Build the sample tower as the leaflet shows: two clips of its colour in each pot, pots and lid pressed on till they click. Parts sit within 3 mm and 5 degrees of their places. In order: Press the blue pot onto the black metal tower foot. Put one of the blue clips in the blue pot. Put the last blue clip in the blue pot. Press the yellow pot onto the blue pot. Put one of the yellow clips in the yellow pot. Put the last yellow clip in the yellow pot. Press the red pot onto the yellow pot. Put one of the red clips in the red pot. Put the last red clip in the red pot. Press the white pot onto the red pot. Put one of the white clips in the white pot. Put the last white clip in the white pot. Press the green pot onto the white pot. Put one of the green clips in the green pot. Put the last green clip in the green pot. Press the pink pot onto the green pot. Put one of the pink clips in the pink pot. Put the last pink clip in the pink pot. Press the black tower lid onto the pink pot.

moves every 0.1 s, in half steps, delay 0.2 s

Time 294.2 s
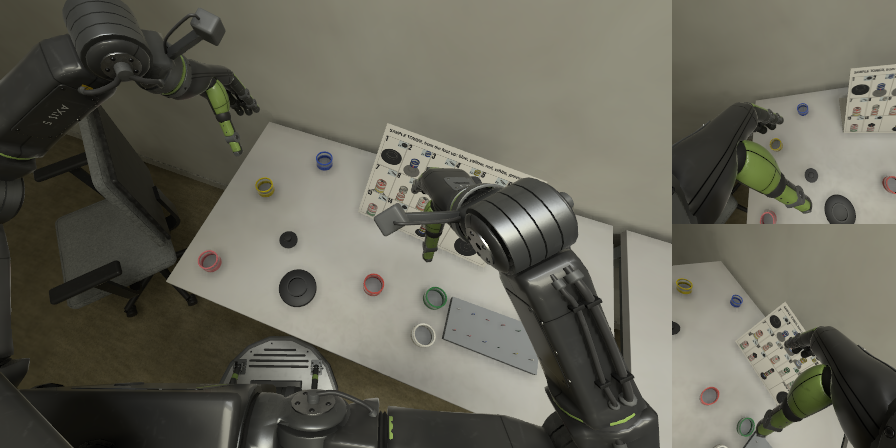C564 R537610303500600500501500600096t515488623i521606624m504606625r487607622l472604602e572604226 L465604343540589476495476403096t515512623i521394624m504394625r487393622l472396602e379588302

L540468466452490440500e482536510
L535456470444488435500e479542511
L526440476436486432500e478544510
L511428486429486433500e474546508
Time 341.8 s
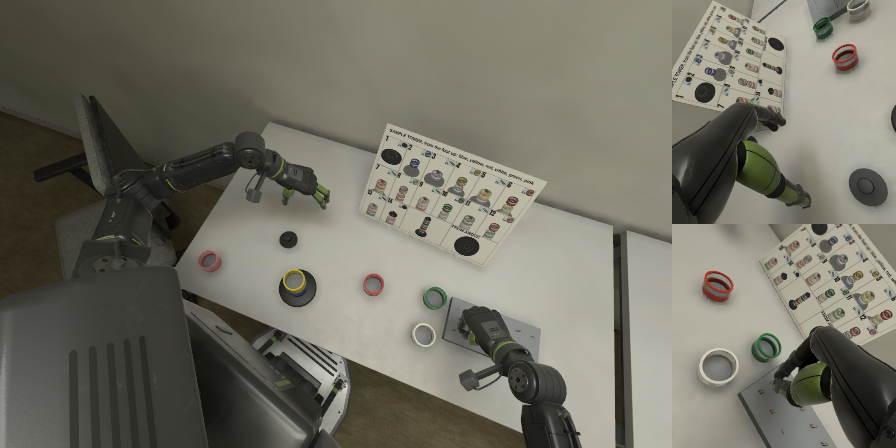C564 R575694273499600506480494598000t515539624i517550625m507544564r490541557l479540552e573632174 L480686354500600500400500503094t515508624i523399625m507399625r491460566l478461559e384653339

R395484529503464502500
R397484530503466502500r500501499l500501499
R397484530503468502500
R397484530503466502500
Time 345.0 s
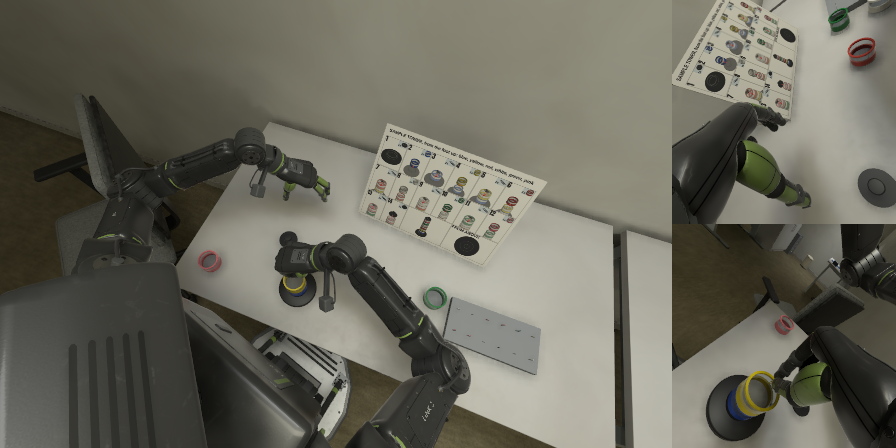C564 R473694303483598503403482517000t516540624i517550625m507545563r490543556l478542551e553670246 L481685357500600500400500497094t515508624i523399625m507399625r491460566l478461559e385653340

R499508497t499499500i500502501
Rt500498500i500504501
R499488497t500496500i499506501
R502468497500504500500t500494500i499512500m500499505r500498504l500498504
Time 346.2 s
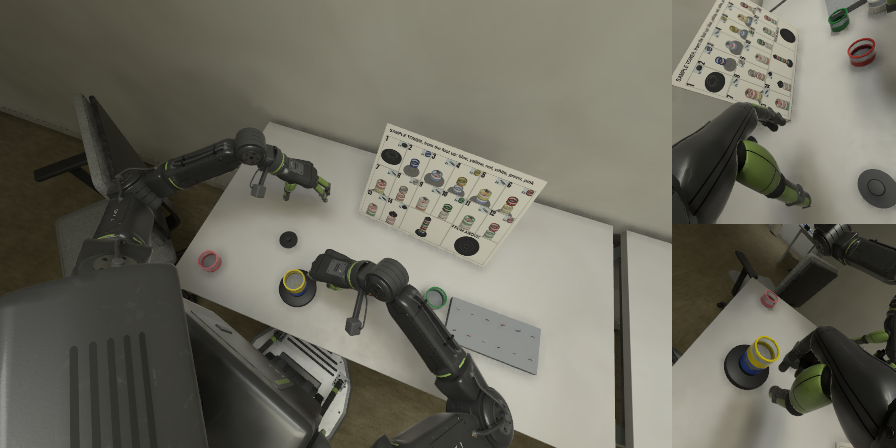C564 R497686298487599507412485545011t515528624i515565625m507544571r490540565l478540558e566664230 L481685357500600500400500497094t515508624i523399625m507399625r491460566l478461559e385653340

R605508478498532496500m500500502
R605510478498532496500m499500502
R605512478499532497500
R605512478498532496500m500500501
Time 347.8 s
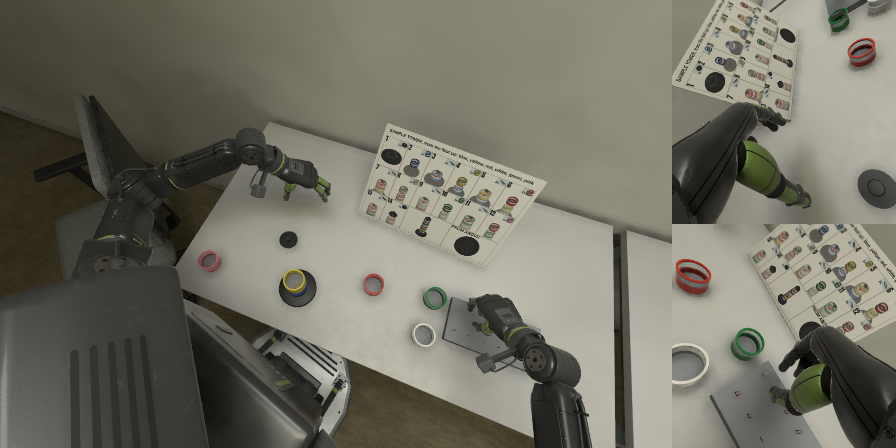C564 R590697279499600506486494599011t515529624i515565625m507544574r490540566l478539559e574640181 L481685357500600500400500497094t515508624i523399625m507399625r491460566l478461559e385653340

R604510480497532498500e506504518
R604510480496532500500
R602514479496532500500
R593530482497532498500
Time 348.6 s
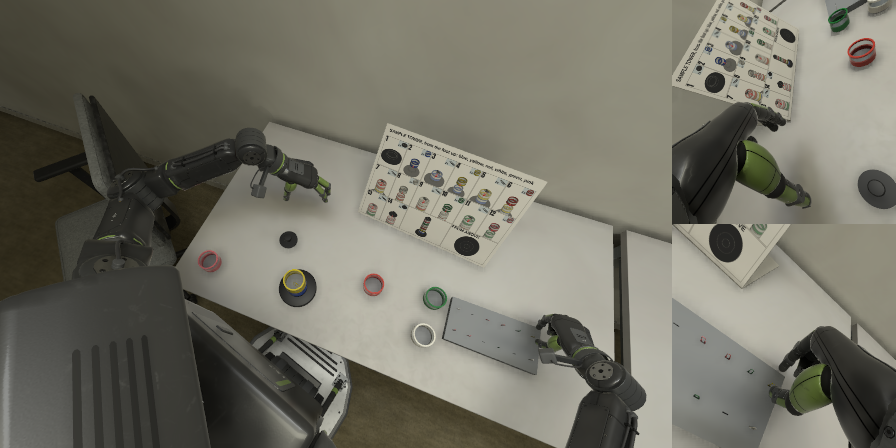C564 R633708270499600501533500594011t515529624i515565625m507544574r490540566l478539559e576646191 L481685357500600500400500497094t515508624i523399625m507399625r491460566l478461559e385653340

hold
hold
R498496499
R498498499
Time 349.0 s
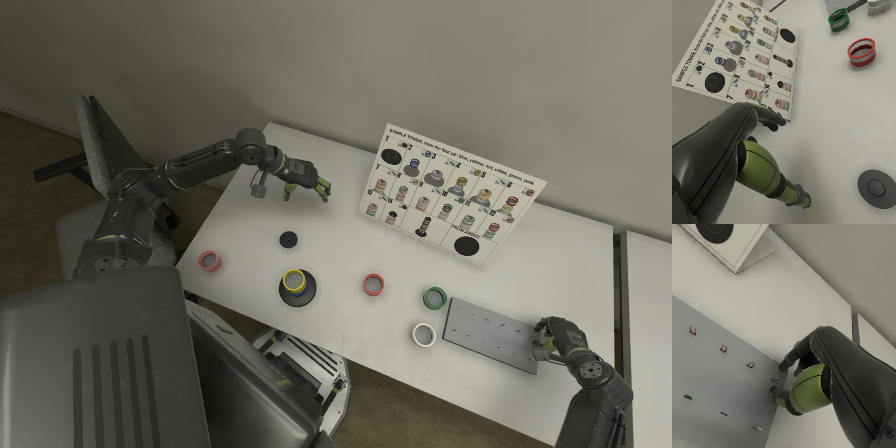C564 R634713269500600501537499593011t515529624i515565625m507544574r490540566l478539559e575649194 L481685357500600500400500497094t515508624i523399625m507399625r491460566l478461559e385653340

R497500501
R494502501t500505500i500495500
hold
Rt500505500i501495500
R497496498t500504500i501494500
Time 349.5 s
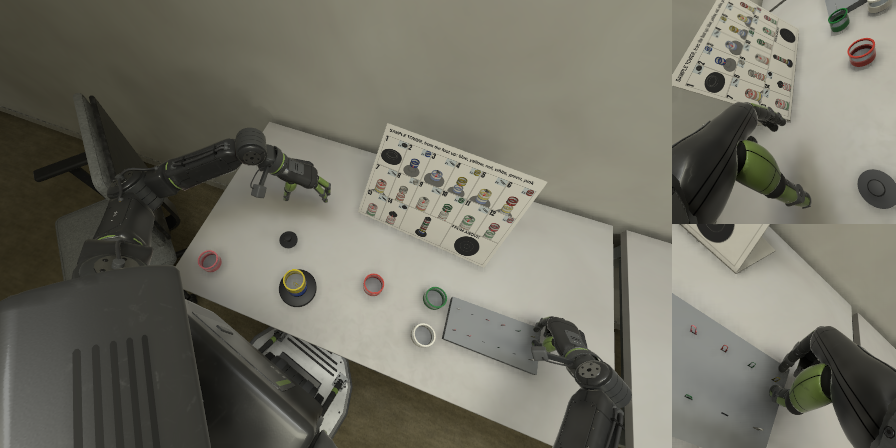C564 R634714270500600500536500593006t515532624i515562626m507544574r490540566l478539559e575649194 L481685357500600500400500497094t515508624i523399625m507399625r491460566l478461559e385653340

Rt500504500
Rt499504500i500494500
Rt499505500i500494500
Rt500505500
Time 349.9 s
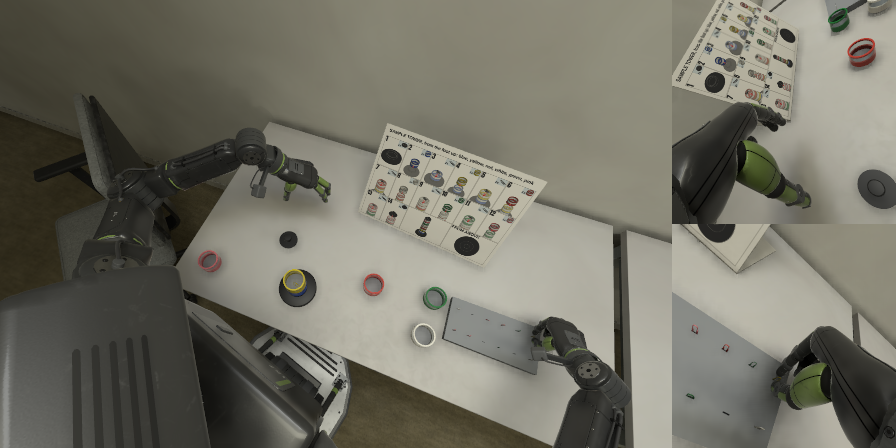C564 R634714269500600500536499593000t515536624i516556626m506544574r490540566l478539559e575649194 L481685357500600500400500497094t515508624i523399625m507399625r491460566l478461559e385653340

R498494499t500505500
R497478501500498500500t501503499i501495499
R493458500500496500500t501506497i502491497m500500498r500500498l501500499
R474438505501486498500t501510496i502486495m500500497r500500497l501500497
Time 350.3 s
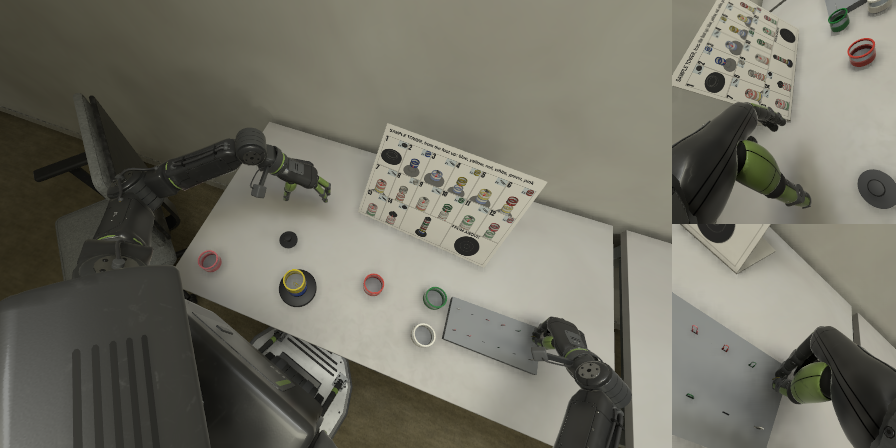C564 R634712269500600500536500593000t515540625i516553626m506544574r490540566l478539559e575649193 L481685357500600500400500497094t515508624i523399625m507399625r491460566l478461559e385653340

R448432508503476499500t501512495i501490496m500500497
R421446515503470499500i501493497m500500497r500500497l501500497
R401466519502468501500m500500497r500500497e499476471
R396480520503468502500t502513496m500500497l500500498
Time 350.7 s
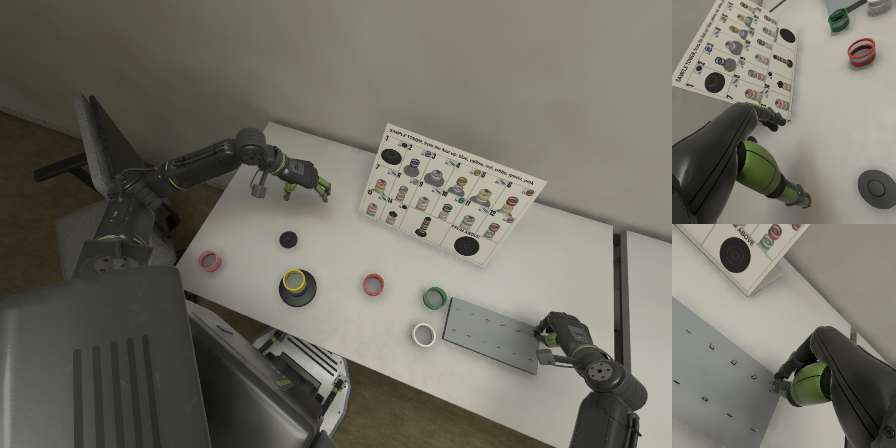C564 R626701271501600502524498597000t514538625i517549625m507544571r490540563l479539556e576644189 L481685357500600500400500497094t515508624i523399625m507399625r491460566l478461559e385653340

R392484523503466502500m500500497r500500497l500500498
R390486522503466502500
R393484521504468500500m500500497r500501497l500501498
R393484521504468500500
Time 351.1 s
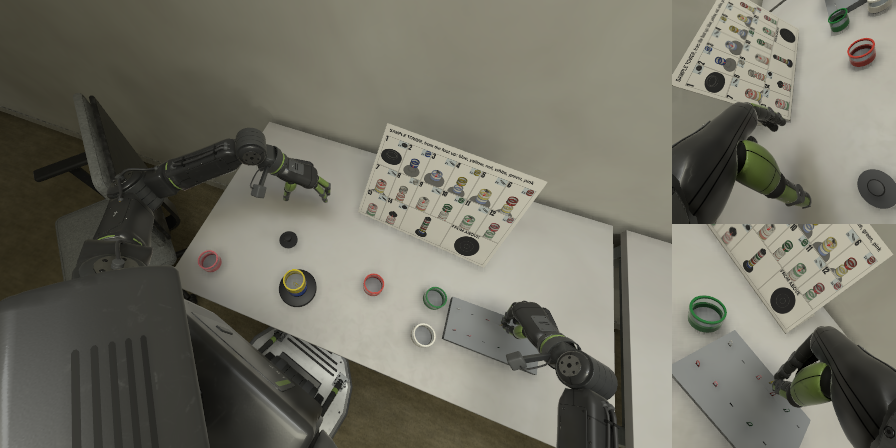C564 R601696277500600504496496600000t514538625i517549625m507544567r490540559l479540553e575640182 L481685357500600500400500497094t515508624i523399625m507399625r491460566l478461559e385653340

R393486521503468502500m500500497l500501498
R392486523502468504500m500501498r499501499l500501499
R395486522503468502500
R393484521503468502500
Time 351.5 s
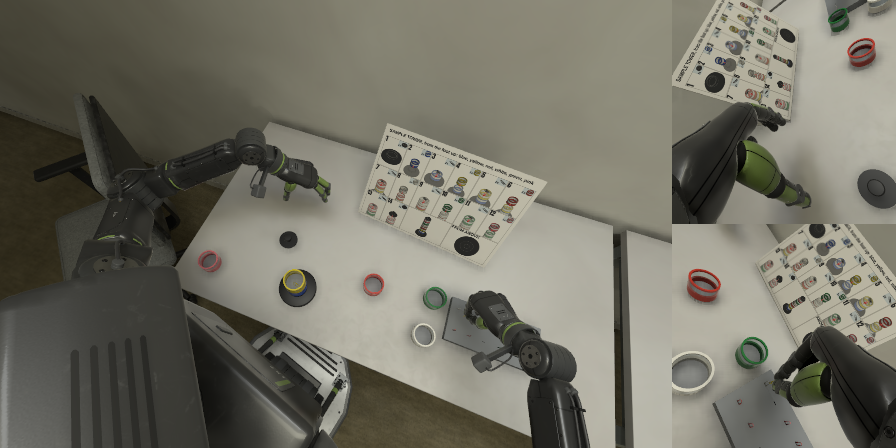C564 R578693282499600506472493596000t514538625i517549625m507544564r490541557l478541551e575641183 L481685357500600500400500497094t515508624i523399625m507399625r491460566l478461559e385653340

R395484522503468502500t503513496i501494498r500502499
R395484522503468502500e504524540
R393484521502468504500
R393484521502468504500t502513495
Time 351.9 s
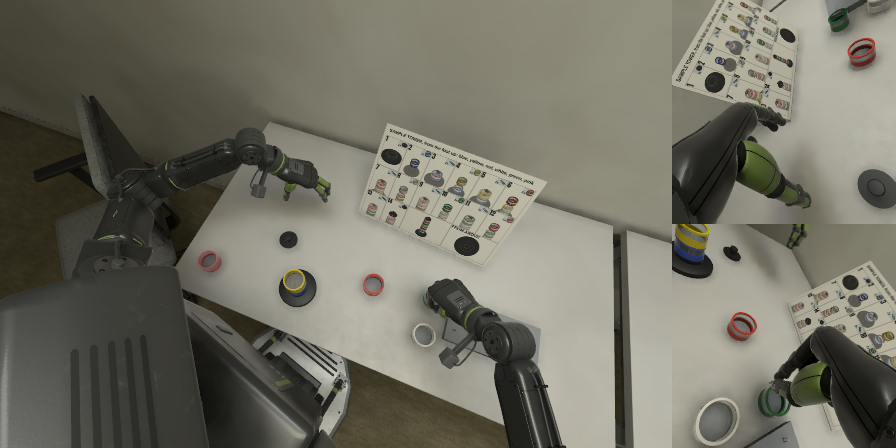C564 R555690287496600508450491586000t515539624i517550625m507545563r490543556l478541551e575646189 L481685357500600500400500497094t515508624i523399625m507399625r491460566l478461559e385653340

R396486520503468502500
R396486520503468502500
R396484520502468504500
R396484520502468504500
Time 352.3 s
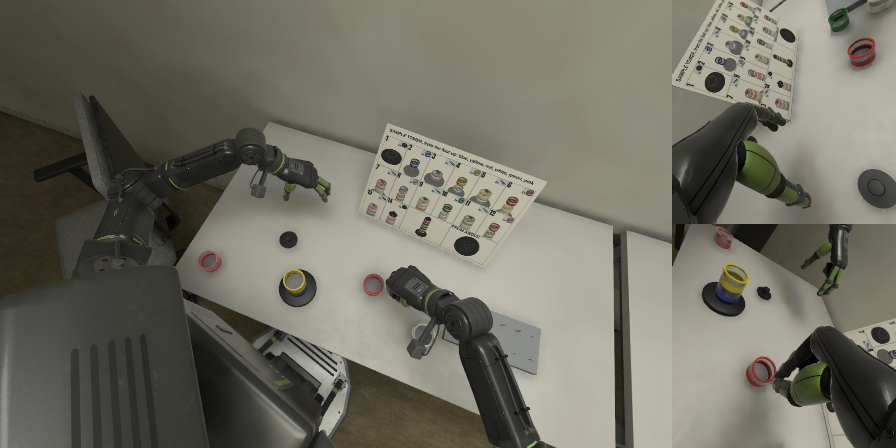C564 R534688292493599509433489573000t515540624i517550625m507545563r490543556l478541551e575652198 L481685357500600500400500497094t515508624i523399625m507399625r491460566l478461559e385653340

R396486520501468503500
R396486520501468503500
R396488520502470504500
R398490521502470504500
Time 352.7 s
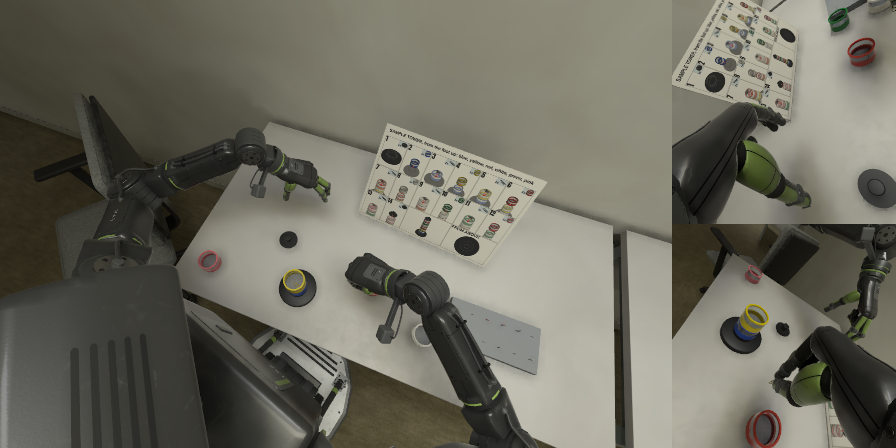C564 R511685297489599507417487554000t515540624i517550625m507545563r490543556l478541551e572659216 L481685357500600500400500497094t515508624i523399625m507399625r491460566l478461559e385653340

R396490520502468504500
R396492520502468504500
R401494519502470504500
R419496513502476504500
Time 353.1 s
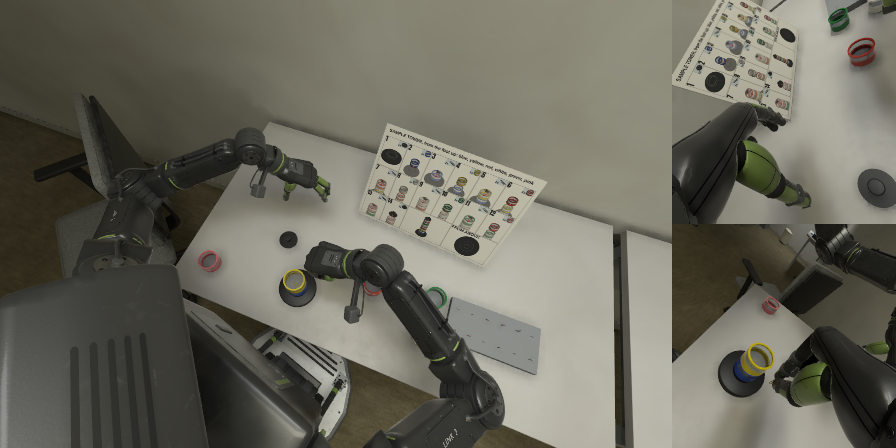C564 R485683303485599505406484530000t515540624i517550625m507545563r490543556l478541551e561664242 L481685357500600500400500497094t515508624i523399625m507399625r491460566l478461559e385653340

R443498509502482501500
R472498504
R494496499502498501500
R502498497
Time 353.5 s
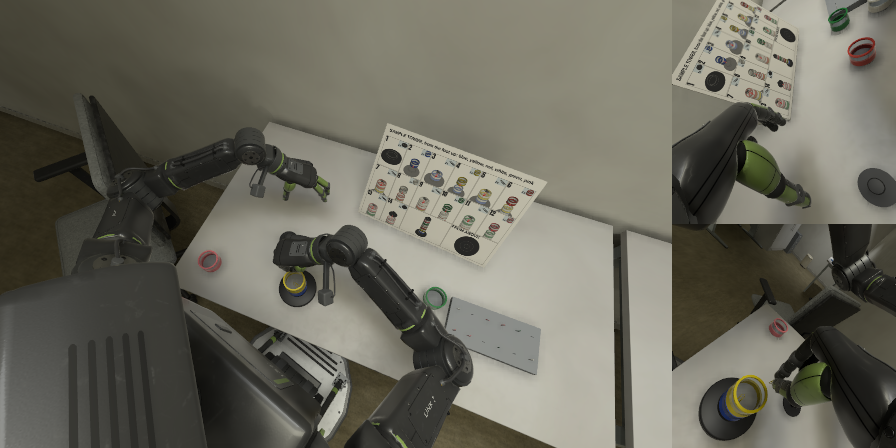C564 R472683306484599503403483517000t515540624i517550625m507545563r490543556l478541551e553665253 L480685357500600500400500497094t515508624i523399625m507399625r491460566l478461559e385653340

hold
R501504498
R504530493
R510558487
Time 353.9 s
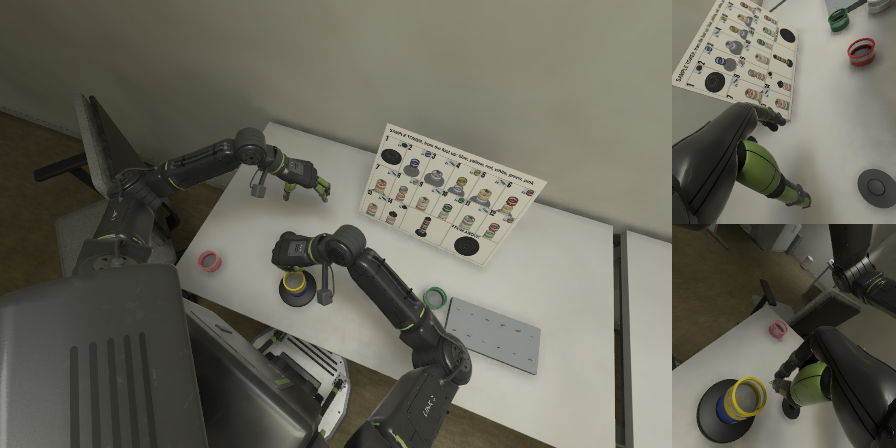C564 R472684306483599503403483517000t515540624i517550625m507545563r490543556l478541551e553665252 L481685357500600500400500497094t515508624i523399625m507399625r491460566l478461559e385653340

R510568487
R504560493t502509497i501494498
R502534497t501503499i500498499
Rt500499500i500501500
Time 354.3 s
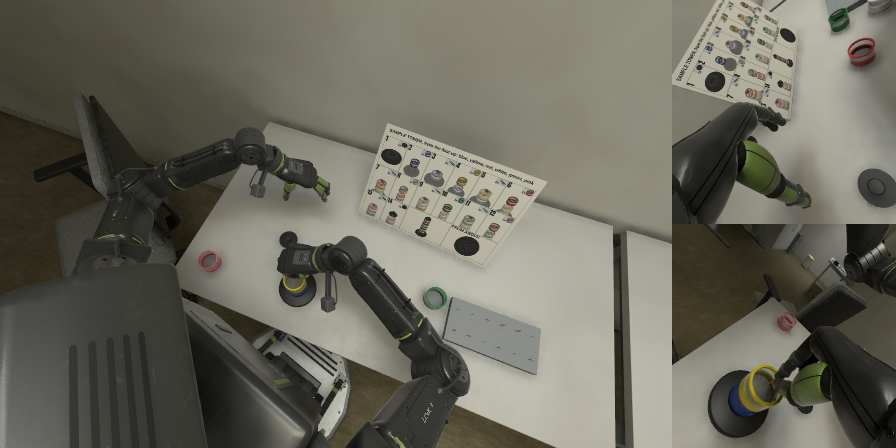C564 R473697304483598503403483517000t515540624i517550625m507545563r490543556l478541551e552671246 L481685357500600500400500497094t515508624i523399625m507399625r491460566l478461559e385653340

R501496498t500497500i499503501
R499490497t500496500i499506501
R502476497500502500500t501494499i498515501m500499505r500498503l500499502
R508460495500506500500t501495500i499509500m500499507r500497504l501498505
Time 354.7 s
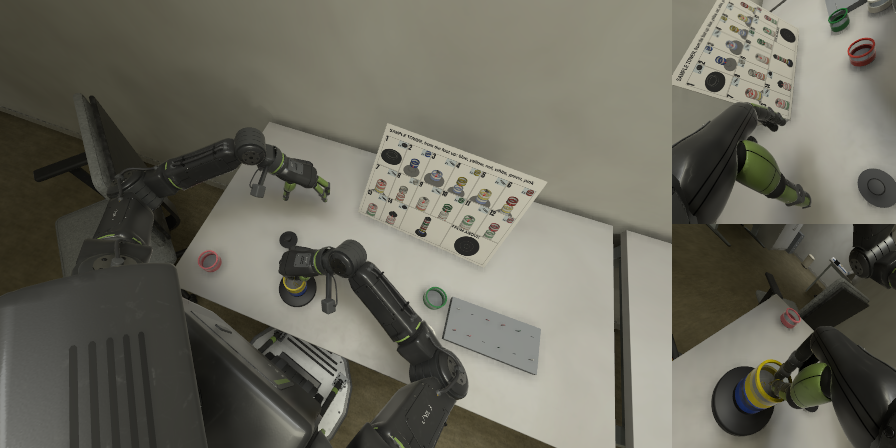C564 R473698305483599503403483517000t514536624i517551626m507545563r490543556l478541551e552671246 L481685357500600500400500497094t515508624i523399625m507399625r491460566l478461559e385653340

R530448490498518499500t500493500i499511499m500499507r500498507
R556446485499528497500t500497500i500506499m500500505l500499502
R582466482499532497500t500498500m500499503r500500504l500500502
R598488478499534497500i500501500m500500502 L504498493t500504499i500495499m500494500
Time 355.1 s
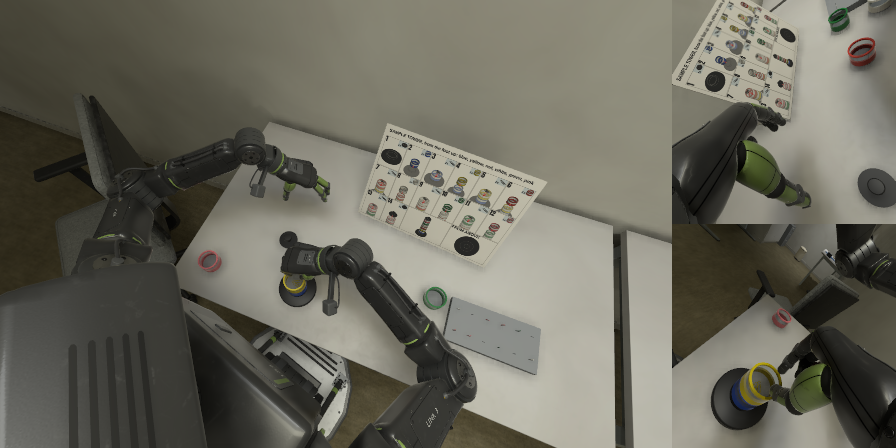C564 R480688303485599505406484529010t515529624i515564625m507544571r490540563l479539556e558667243 L481685357500600499400500497094t515508624i523399625m507399625r491460566l478461559e385653340

R602500479498534496500m500500502r500500502 L520504475502502501500
R602504479498534496500r500500502l500500502 L540510454502506501500m500496500
R600508479498534496500 L556514440500508500500
R600510479498534499500 L565518429500508500500t500501500
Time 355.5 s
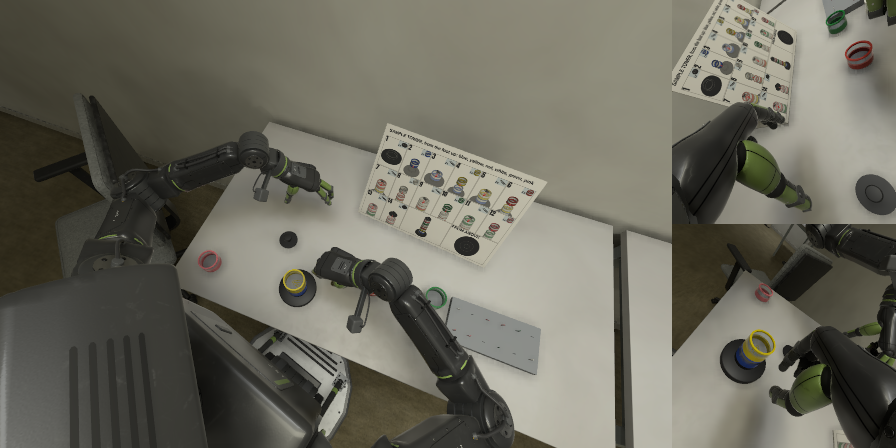C564 R502687299489599507416486553011t515528624i516566625m507543574r490540565l478539558e568663224 L485687352500600500400500499096t515511623i524394624m507394625r491460566l478461559e389655340

R602512479498534499500l501500501 L568520424500508500500
R602512479498534496500 L567518426501508498500
R601512480496536495500 L565520425501508498500
R599512481497534498500e511462436 L564520427500508500500
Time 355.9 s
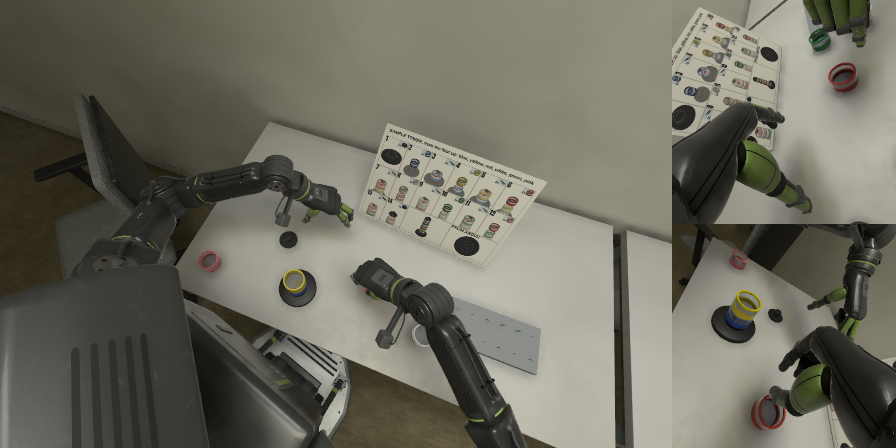C564 R522689295491599509430488570011t515528624i516566625m507543574r490540566l479539559e572659210 L498691339500600500400500505096t515512623i524394624m507394625r491460566l478461559e399661340

R601514480497534498500e509460440 L566520428500508500500
R601512480498534496500 L566518428500508500500
R599512481497534498500 L565520425500508500500
R599512481497534498500 L563524428501506498500
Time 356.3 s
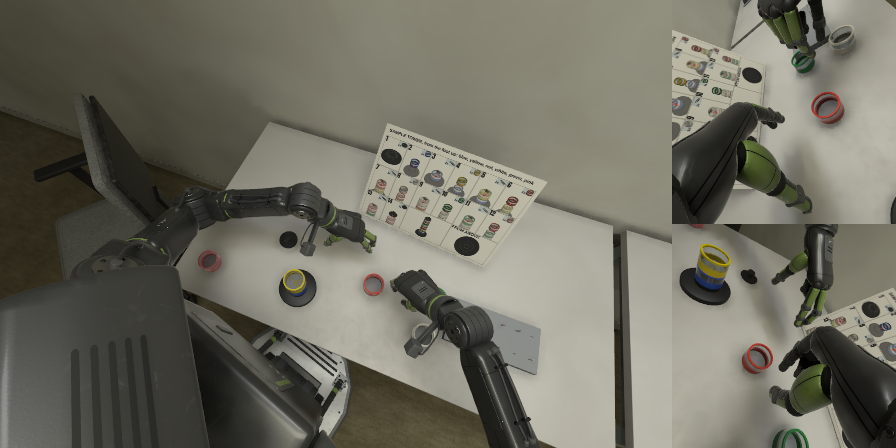C564 R545692290495600508451491587011t515528624i516566625m507543574r490540566l479539559e575651195 L512695322500600500401500511096t515512623i524394624m507394625r491460566l478461559e414667338

R599512481497536498500 L559538435501506498500
R599512481497536498500 L549550443498508499500
R598512483497534498500 L528554466498506499500
R598512483497534498500 L511552486501504498500
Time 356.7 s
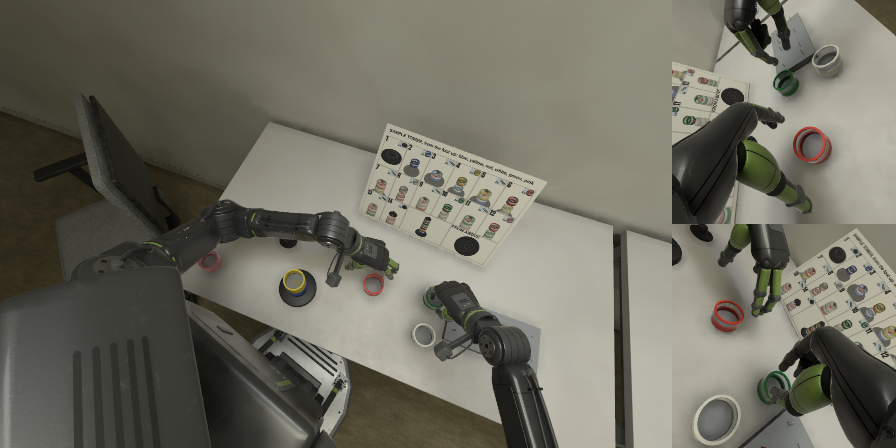C564 R570696285498600506479493598011t515528624i515566625m507543574r490540566l479539559e575643185 L527704305499600500402499517096t515512623i524394624m507394625r491460566l478461559e432674330

R598510483497534498500 L500532496
R598510483497534498500
R600512482497534498500
R599516481496534500500
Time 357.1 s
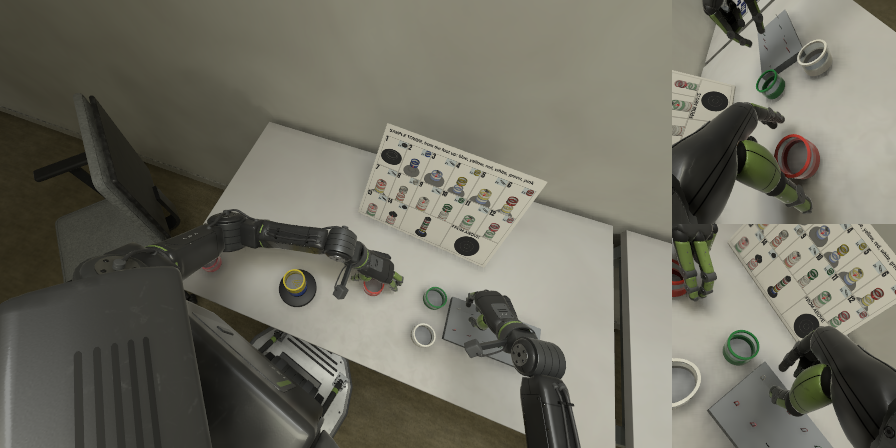C564 R590698282499600504501496600011t515528624i515566625m507543574r490540566l479539559e574642183 L529711303500600500402500519096t515512623i524394624m507394625r491460566l478461559e433676327

R590532483496536500500
R575548485497532498500
R546552491498524499500
R515546498498514499500
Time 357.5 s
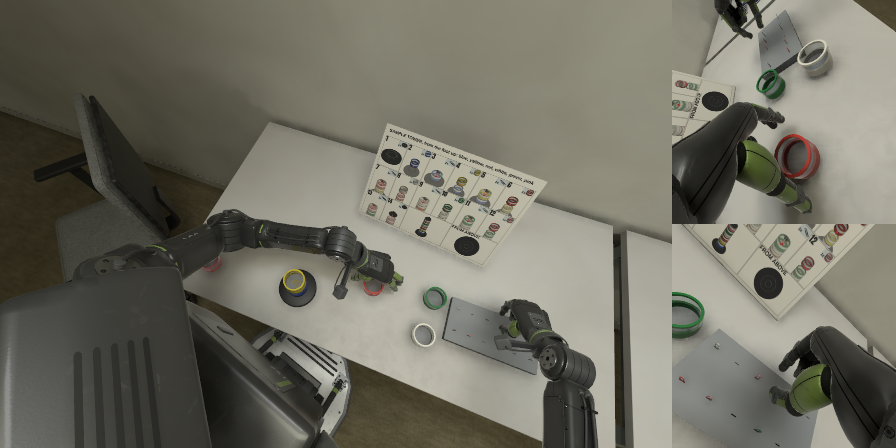C564 R613706277500600501530499595011t515528624i515566625m507543574r490540566l479539559e575645186 L529711303500600501402500519096t515512623i524394624m507394625r491460566l478461559e432676327

R500528500498506499500
R496508500
hold
R496498500501500498500
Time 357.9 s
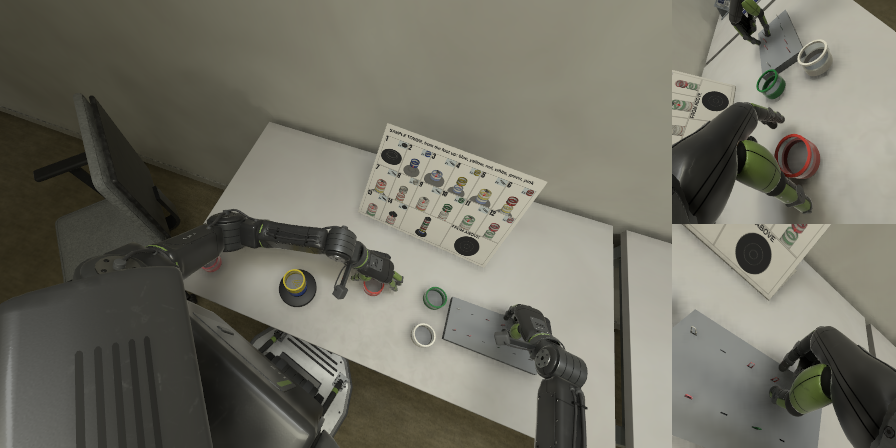C564 R615713277499600500536500593011t515528624i515566625m507543574r490540566l479539559e574648188 L529711303500600500402500519096t515512623i524394624m507394625r491460566l478461559e432676327

hold
R497496501
hold
hold
R494496501
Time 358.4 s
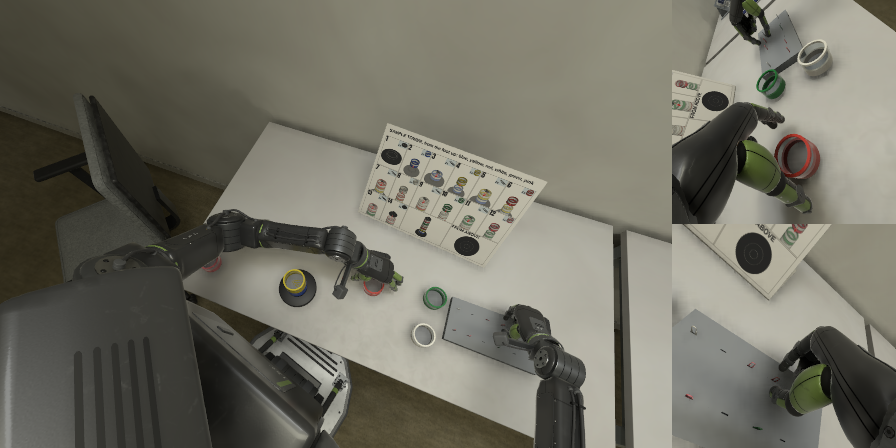C564 R615713277500600501536499593011t515528624i515566625m507543574r490540566l479539559e574648188 L529711303500600500402500519096t515512623i524394624m507394625r491460566l478461559e432676327

R494494501 L497498501
hold
R497496501
L496498500
hold
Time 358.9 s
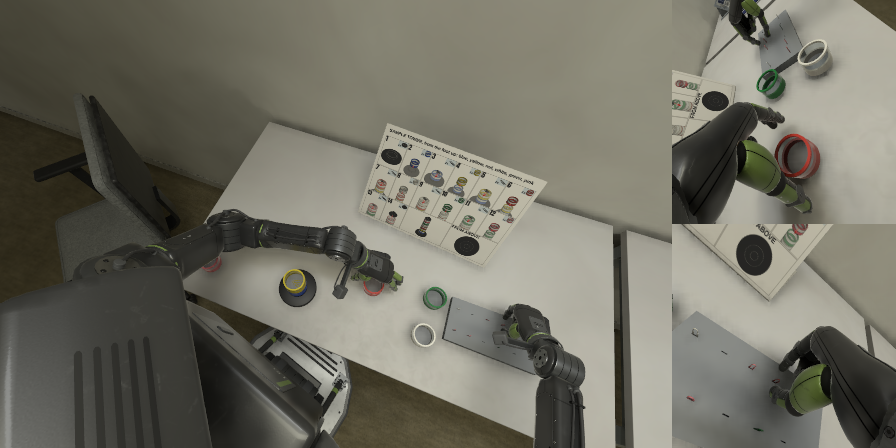C564 R615713277500600501536499593011t515528624i515566625m507543574r490540566l479539559e574648188 L529711304500600500402500519096t515512623i524394624m507394625r491460566l478461559e432676327

L497500498t500489501i500513501m500509500
L496508495t500486501i500515501m500512500
L494514494t500486501i500513500m500512500
L496512495i500511500m500512500
L497508498i500513500m500512500
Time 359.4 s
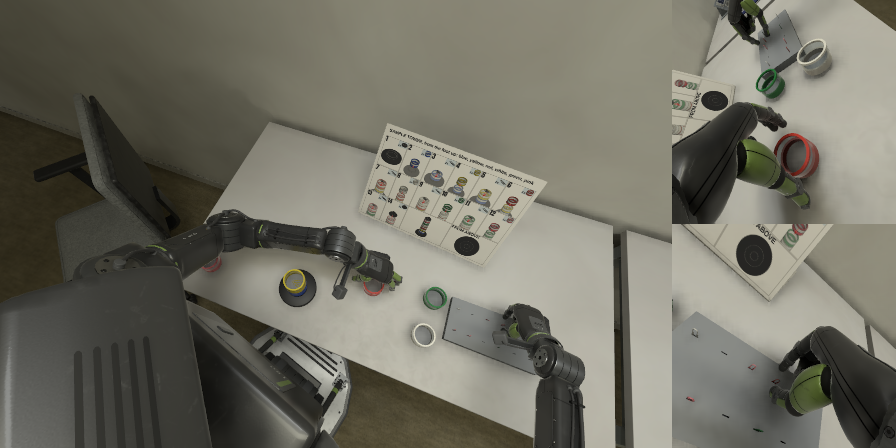C564 R615713277500600501536499593011t515528624i515566625m507543574r490540566l479539559e574648188 L529712303500600500402500519086t515505624i523406625m507402625r491460566l478461559e432676327

Lt500498498i500512500m500512500
L497500501t500491499i500505500m500512500
L497500501t500489500i500504500m500505500
L496488500500504500500t500494500i500501500
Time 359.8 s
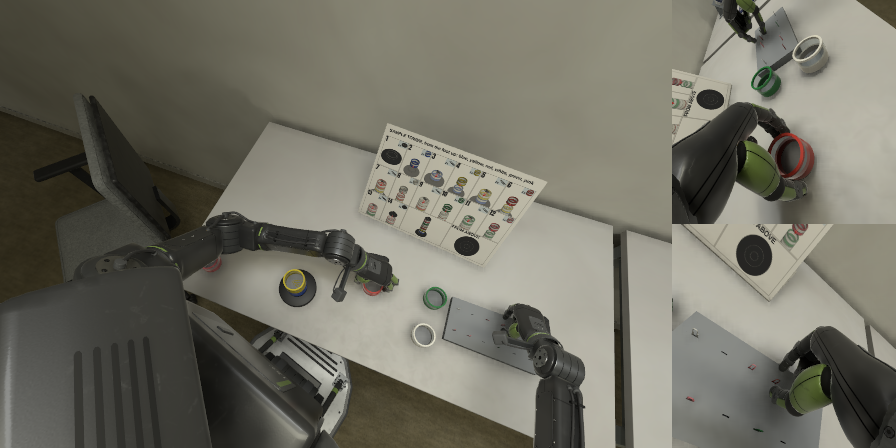C564 R615713277500600501536499593011t515528624i515566625m507543574r490540566l479539559e574648188 L529714303500600500402500519059t515495624i523422625m506419625r491460566l478461559e431677326

L494458499500512500500t500489499i500508499m500505498r500500499
L485428498500520500500t502473496i499516497m499514496r500500497l501499498
L468414499500524500500t503459489i498523494m499521493
L449412499498526499500i498521495r500500497l501499497
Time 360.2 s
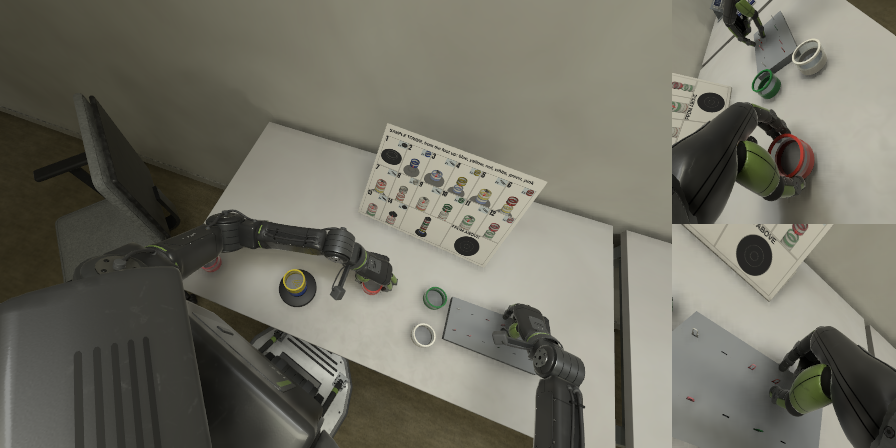C564 R615713277500600501536499593011t515528624i515566625m507543574r490540566l479539559e574648188 L528711303500600500403500523053t515490624i524422625m507421625r491460566l478461559e432676327

L429422496498528499500t504456487i497524494m500522493r500500497
L415432497500528500500t504457488l500500498
L408440497499528502500t504460490i498522495m499520494r499500497l500500498
L406448496499530502500t503465492i498519496m499517495l500500498
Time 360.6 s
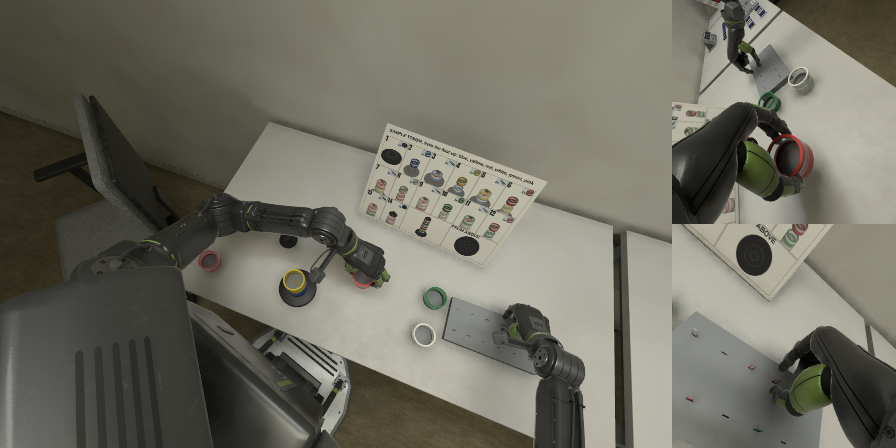C564 R615713277500600501536499593011t515528624i515566625m507543574r490540566l479539559e574648188 L518693302501600500409501541050t515488624i524424625m506423625r491460562l479460556e427669335

L403456497499528502500t503471495i498515497m499514497r500499497l500499498
L398464498499528502500t502478497i498512498m500511498r500499497l500499498
L394476496499528502500t502482498i499510499m500508499l500499498
L399484496499526502500t502484498i499509498r500499498l500499498
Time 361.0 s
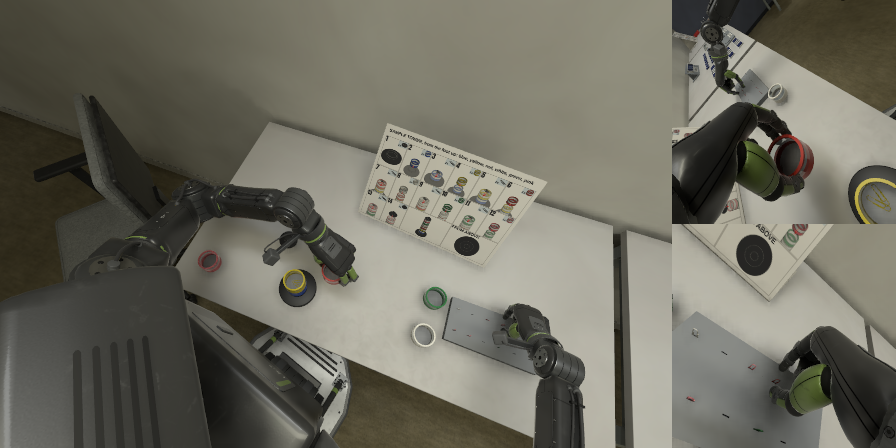C564 R615713277500600501536499593011t515528624i515566625m507543574r490540566l479539559e574648188 L498682302501600501420500560050t515489625i524425625m506424625r490460559l479460554e413662341

L417490498499522502500t502481498i499511498m500509498
L440494498499516502500t502473495i498515497m500513496r500498499
L471498498499508502500t502464492i498518496m500517495
Lt502462491i498520495m500517494
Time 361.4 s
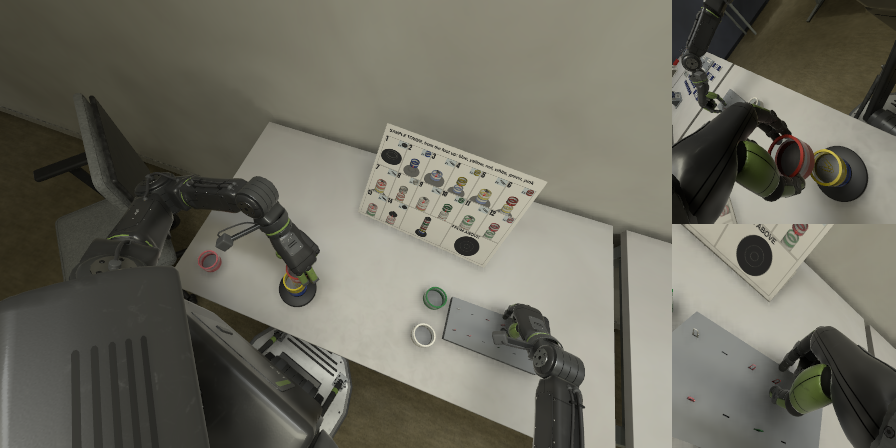C564 R615713277500600501536499593011t515528624i515566625m507543574r490540566l479539559e574648188 L476678302501600501433500575051t516490624i524425625m506424626r490458556l478458551e393656342

hold
Lt503464492i498519496m500517495
R497498498 L497508498t503467493i498517496m500515495
R498500496 L499532494t502470494i498515497m499513496
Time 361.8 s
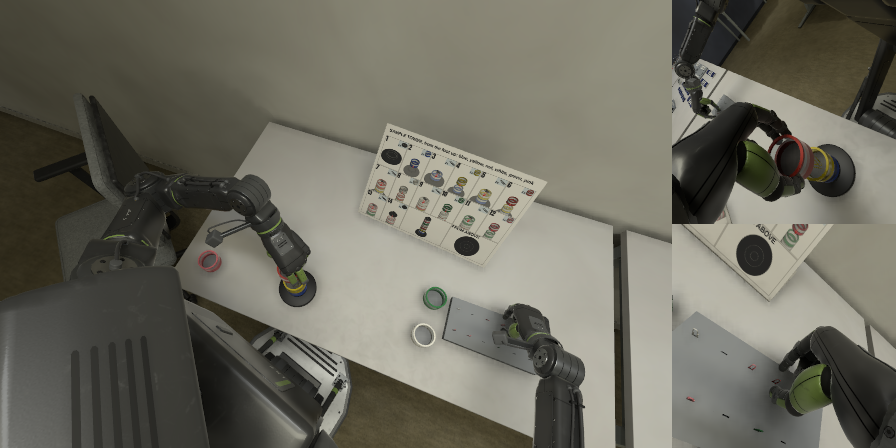C564 R615713277500600501536500593011t515528624i515566625m507543574r490540566l479539559e574648188 L474678302500600500435500576050t515489624i524425625m506424625r490457556l478458551e393656342

R500500496t500501500i500498500 L500550493t502473496i498514498m499512497
R499502497t500505499i500494499m500500499r500500499l500500499 L500552493t502475496i498513498m500511497
Rt500501500i500499500m499500500r500499500l500499500 L498544496t502476497i499513498
Rt500505499i500495499m500500499r500500499l500500499 L498528499t501478497i499512497m500510497
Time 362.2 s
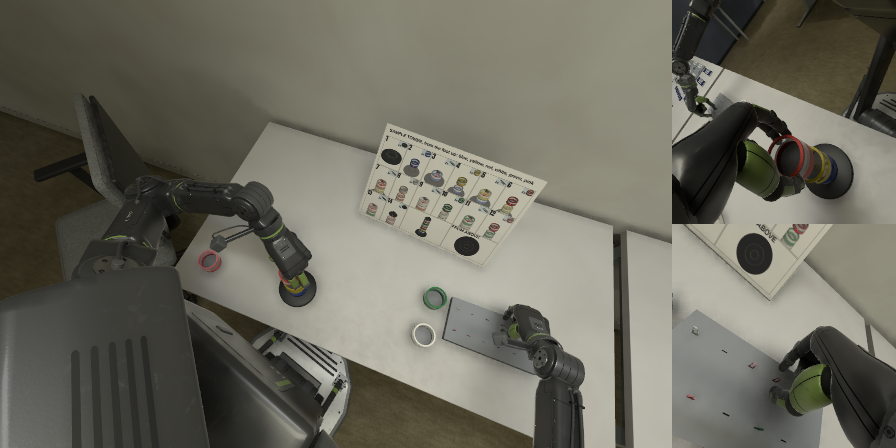C564 R615713277500600501536499593010t515529624i516565626m507543574r490540566l479539559e574649188 L474686301500600500435500576050t515490624i523425626m506424625r490457556l478458551e391659339

Rt500498500i499500500m500500501r500500501l500500501 L497514501t501476496i499513497
Rt500503500i500496499m500500499r500500499l500501500 L497508501t502472496i498514497m500512497
R498498499t500498500i500501500m500500501r500500501l500500501 L497506501t502467494i498516497m500514496
R498498499t500504499i500496499m500500499r500500499l500500499 L498508499t503463492i498518496m500515496
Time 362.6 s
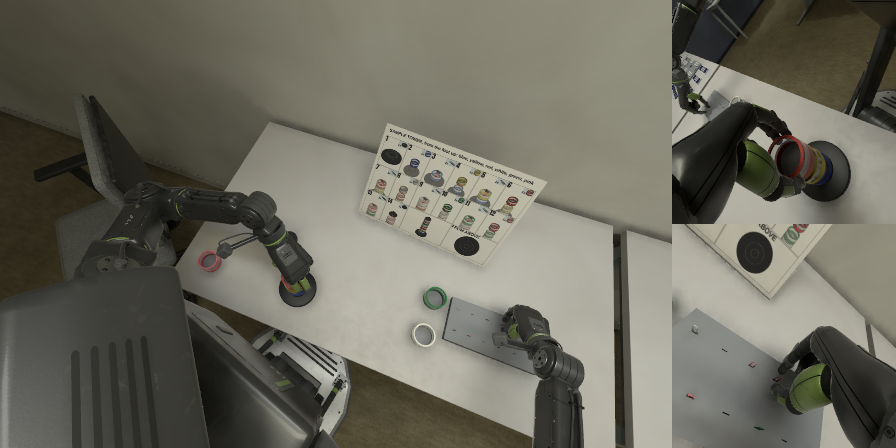C564 R615714277500600501536499593005t515531623i516561625m507543574r490540566l479539559e574649188 L474692301500600500435500576050t515490624i524425625m506424625r490457556l478458551e390661337

Rt500499501i500503501m500500501r500500501l501500500 L500510500
L500512500t502463492
Rl500500501 L500514500t502464492i498517496
L498514499t502466493i498516496m499514496
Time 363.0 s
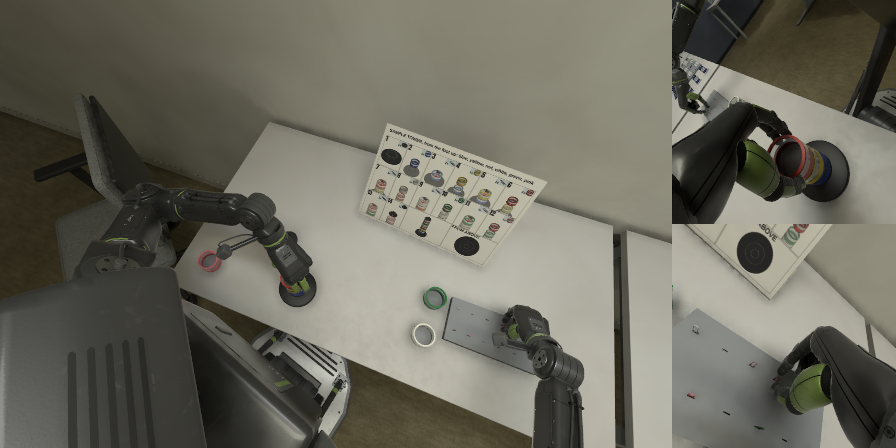C564 R615714277500600501536499593003t515533623i516559625m506543574r490540566l479539559e574649188 L474693301500600500435500576050t516490624i524426625m507425625r490457556l478458551e389661337

Lt501467494i498515497m499513497
Rr500500499 L497514501t501468494m499513496
Li498514497
Lt501469495m500512497
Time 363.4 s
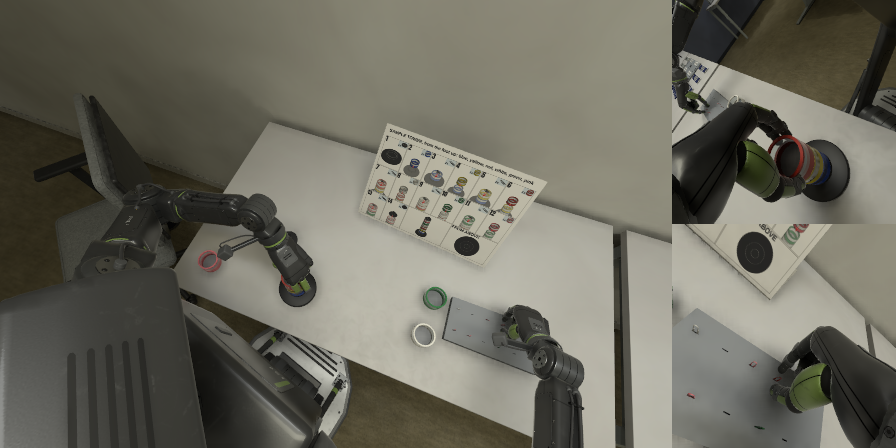C564 R615714276500600501536499593006t515531625i516562625m506543575r490540567l478539560e574649188 L475693301500600500435500576050t516491624i524426625m506426625r490457556l478458551e389661337

hold
hold
hold
R500498500
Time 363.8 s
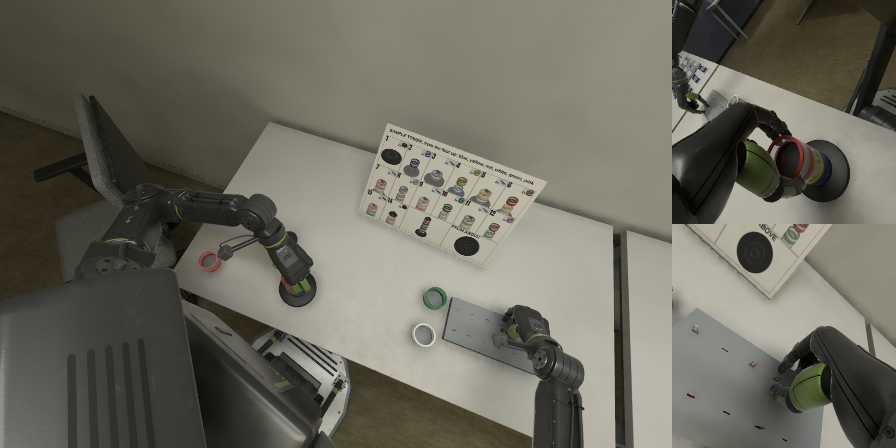C564 R615714276500600501536499593006t515531625i516562625m506543575r490540566l478539560e574649188 L475694301500600500435500576050t516491624i524427625m506426624r490457556l478458551e389661337

Lt501468494
hold
Lt501467494m500513497
Lt501466494i499515497
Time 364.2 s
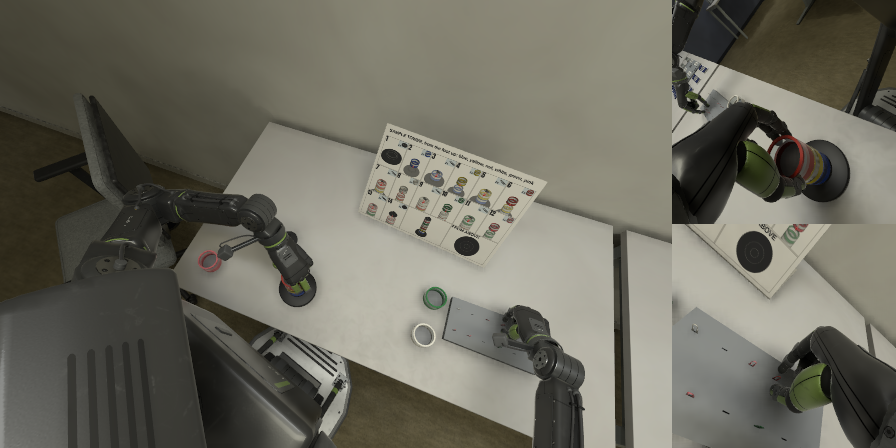C564 R615714276500600501536499593006t515531625i516562625m506543575r490540566l478539560e574649188 L475694301500600500435500576050t516491624i524427625m506426625r490457556l478458551e389661337

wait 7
L497510501t501473496i498511498m499510497
Rt500506500i500495500 L497508501t500490499i499504499m500504499
L497504501t500501500i500499500m500499500
Rt500506500i500494500 L497498501t500503500i500497500m500497500
Rt500505500i501494500 L497480501500496500500t500504500i500496500m500495500
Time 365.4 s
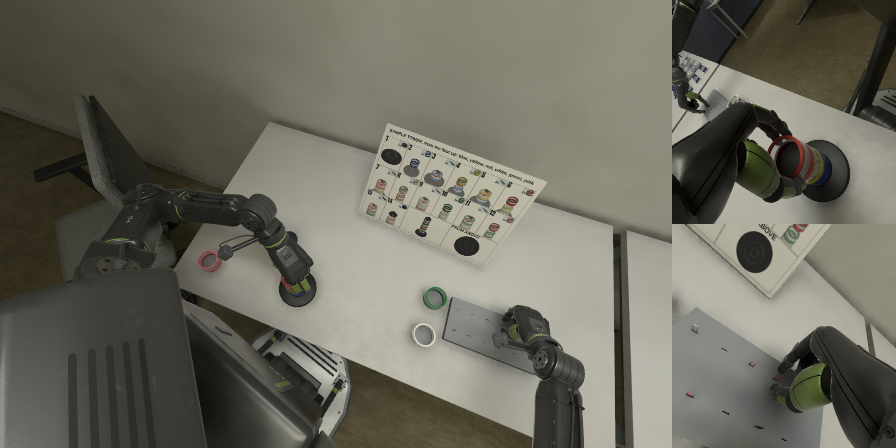C564 R615714276500600501536499593003t515534625i516560626m506543575r490540566l478539560e574649188 L475693301500600500435500576051t516492624i524426625m506425624r490457556l478458551e389661337

Rt500505500i501494500 L497462505500490500500t499513500i500481500m500482500r500501502l500501501
L493450524500478500500t499516500i500477501m500476501r500502506l501502505
Rt500506498i501494498m500500499l500500499 L488448547500470500500t499510500i499484501r500501505l500502504
Rt501510496i502490496m500500497r500500497l501500497 L485466566500466500500i499492499m500492500r500501503l501502504
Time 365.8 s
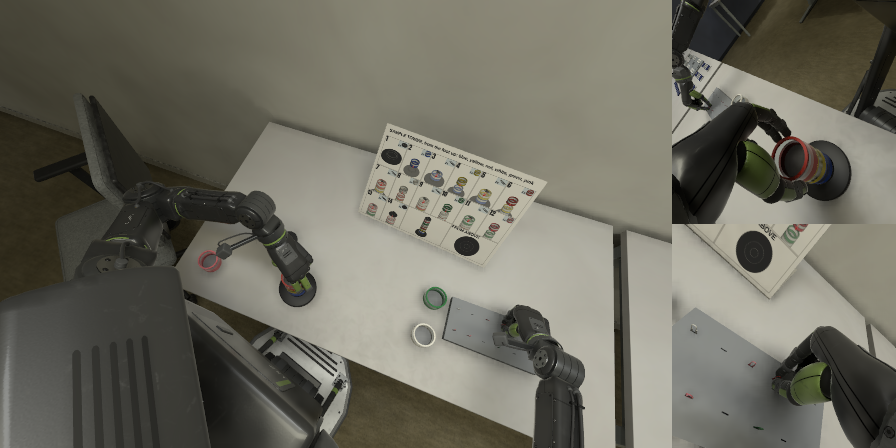C564 R615714277500600501536500593000t515539625i516554626m506543575r490540566l478539560e574649188 L475690302500600500432500574066t516498624i524418625m506417625r490457556l478458551e390660338

R497496501t501512495i502488495 L484488579501464498500t500499500r500502503l501502503
R497478501500498500500m500500497r500500497l501501497 L484500584501464498500r500502503
R493454500500494500500m500500497r500500497l501500497 L485502585500464500500t500499500i500499500r500501503l500500502
R470432503501482498500m500500497r500500497l500500498 L484504584500464500500
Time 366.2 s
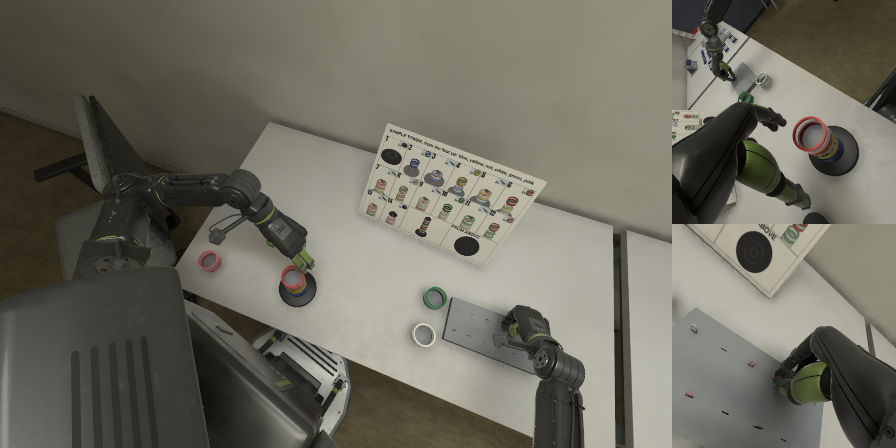C564 R615714277500600501536500593000t515541624i517552625m506543572r490540564l479539557e574649188 L472683315500600500416500554094t515508624i524400625m506399625r490460562l479462557e381652338

R444426508503470499500m500500497r500500497l500500498 L484502584501464498500
R418440515504464500500e505470484 L485502582503464499500r500499501l500499501
R400458518504464500500m500500497r500501497l500501498 L484502584502464501500
R391470520503464499500 L484502584500464500500
